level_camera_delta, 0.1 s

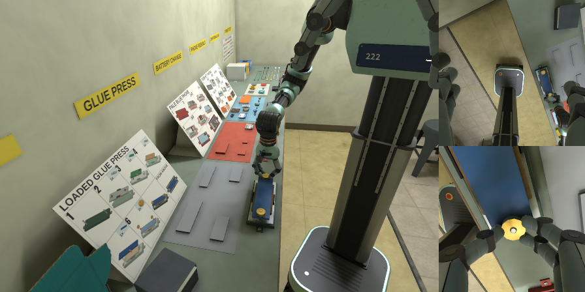R 156 603 774, 1 100 0, -86 0 51, 18, tips 0 -18 145, 12 19 146, -12 16 146. L 163 73 295, 0 100 0, -78 0 63, 126, tips 0 75 145, 12 -74 147, -12 -74 147. Base. Camera 663, -3 51 86, 100 5 0

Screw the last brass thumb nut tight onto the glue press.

R498500497501532501485t500525488i500477490m500485494 L499500499500500500500 B500500500
